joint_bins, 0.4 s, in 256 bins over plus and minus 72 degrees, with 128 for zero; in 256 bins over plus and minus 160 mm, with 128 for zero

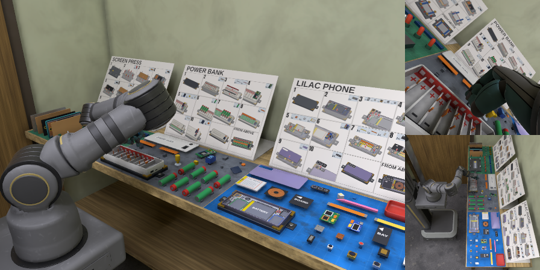R joints 38 64 85 128 -129 76 105, 478 189 62, 31 0 -95, 95 -1 31, 0, tips 20 39 69, 14 43 105, 5 37 64. Torso joints 489. Base. Camera -188 -601 494, 74 57 -37, 61 -80 -2

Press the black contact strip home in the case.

126 129 124 129 124 128 131 0 128 128 128 128 127 127 128 128 128 128 128 128 128
